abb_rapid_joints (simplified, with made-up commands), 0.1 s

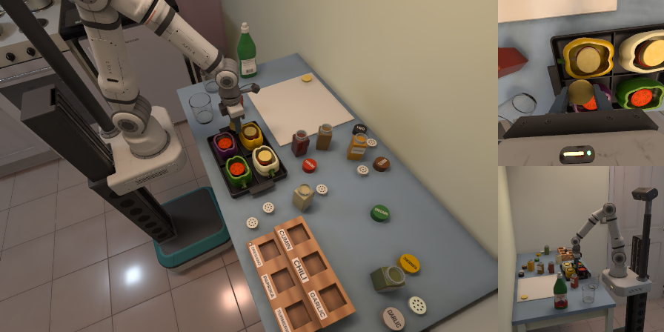R joints 24 8 133 1 40 -21, 386 -144 110, 0 1 -100, -5 -100 -1, 46. Torso joints 605. Base. Camera 195 -772 787, 19 53 -83, 90 -43 -7
MoveAbsJ [24.0,7.7,132.7,0.5,39.7,-21.5], v10, fine, tool0;
g_MoveTo 45.8;
Set_torso [605.0];
Set_base [0.0,0.0,0.0];

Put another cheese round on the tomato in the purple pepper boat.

MoveAbsJ [29.7,4.8,137.8,0.5,37.5,-28.1], v300, fine, tool0;
g_MoveTo 45.7;
